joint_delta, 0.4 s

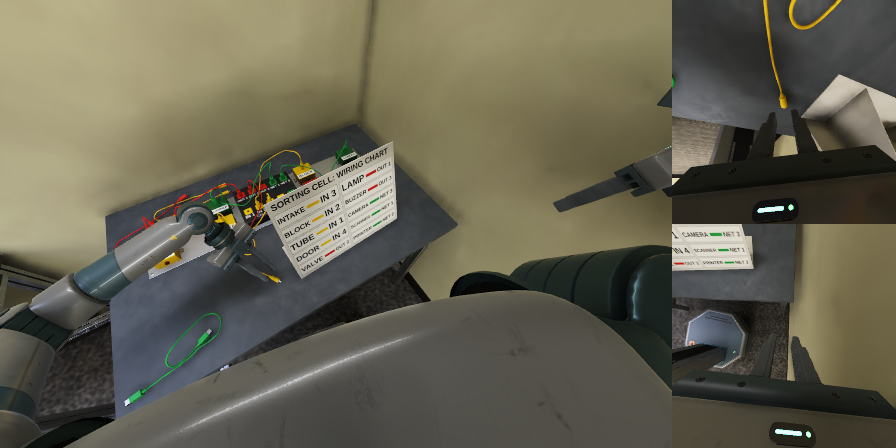R joints 106 127 -82 135 -83 97 4, 227 -583 1147, 25 2 -97, 8 -100 0, 28. L joints 45 39 -69 110 -94 82 107, 406 98 861, -38 -38 -84, 71 -70 0, 28. Torso joints 815. Base. Head -19 58. Camera 117 -24 1525, 49 -17 -85, -33 -95 0

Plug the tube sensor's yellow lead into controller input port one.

R500500500500500500500500 L451483528358632490333500
